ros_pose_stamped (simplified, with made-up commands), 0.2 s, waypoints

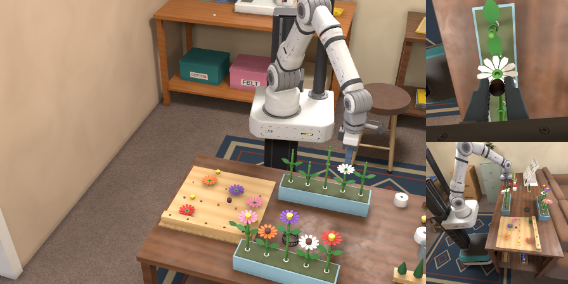R 509 252 212, -1 0 -100, 99 -16 -1, 17. Base. Camera 1943 80 1279, -80 -16 -58, -18 98 -3
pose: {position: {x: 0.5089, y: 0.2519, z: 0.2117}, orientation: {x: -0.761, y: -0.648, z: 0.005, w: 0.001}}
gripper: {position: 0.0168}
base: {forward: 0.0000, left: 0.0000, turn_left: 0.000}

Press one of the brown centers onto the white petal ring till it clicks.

pose: {position: {x: 0.5091, y: 0.2506, z: 0.1967}, orientation: {x: -0.761, y: -0.648, z: 0.005, w: 0.001}}
gripper: {position: 0.0079}
